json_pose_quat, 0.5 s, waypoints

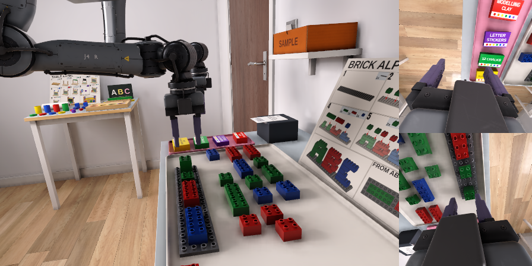R 279 -202 864, 0 -1 -100, -99 -10 0, 44. L 319 139 881, 0 0 -100, 0 -100 0, 94. Base. Camera 323 -821 1062, -2 96 -28, 100 0 -7
{"right": {"position": [0.279, -0.202, 0.864], "rotation": [0.003, 0.742, -0.670, 0.003], "gripper": 0.044}, "left": {"position": [0.319, 0.139, 0.881], "rotation": [0.001, 1.000, 0.000, 0.000], "gripper": 0.094}, "base": [0.000, 0.000, 0.000]}

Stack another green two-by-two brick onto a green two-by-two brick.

{"right": {"position": [0.364, -0.258, 0.815], "rotation": [0.001, 0.733, -0.680, -0.001]}, "left": {"position": [0.320, 0.140, 0.881], "rotation": [0.000, 1.000, 0.000, 0.000]}}
